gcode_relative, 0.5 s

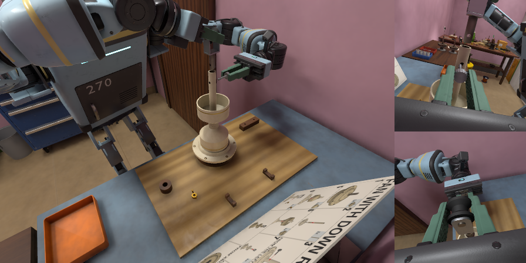R 499 148 423, 12 88 -47, 99 -13 0, 33. L 509 199 306, -12 -99 2, -99 12 0, 19. Base. Camera 854 -230 575, -58 48 -66, 69 72 -7

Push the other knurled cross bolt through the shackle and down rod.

T1 G91 G1 X0.3 Y-1.1 Z-8.2 A0.0 B0.0 C0.0 S0.0
T2 G91 G1 X0.0 Y0.0 Z0.0 A0.0 B0.0 C0.0 S0.0
